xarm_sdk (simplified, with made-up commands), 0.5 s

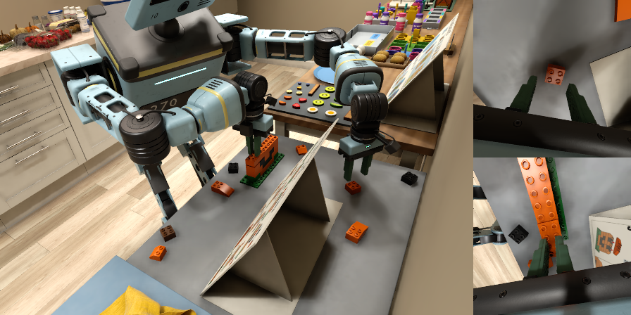R 387 98 103, 0 0 -100, 92 38 0, 12. L 620 281 61, -1 0 -100, -22 -97 1, 48. Base. Camera 1032 -372 652, -69 43 -58, 58 81 -8
right.set_servo_cartesian([387.1, 97.5, 102.5, 179.7, -0.1, 112.4])
right.set_gripper_position(93)
left.set_servo_cartesian([619.8, 281.1, 60.9, 179.6, 0.3, -12.9])
left.set_gripper_position(370)
base.move(0.0, 0.0, 0.0)

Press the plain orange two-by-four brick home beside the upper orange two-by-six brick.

right.set_servo_cartesian([388.0, 97.2, 83.1, 179.7, 0.0, 112.4])
right.set_gripper_position(92)
left.set_servo_cartesian([620.2, 281.3, 60.3, 179.6, 0.3, -12.9])
base.move(0.0, 0.2, 0.0)
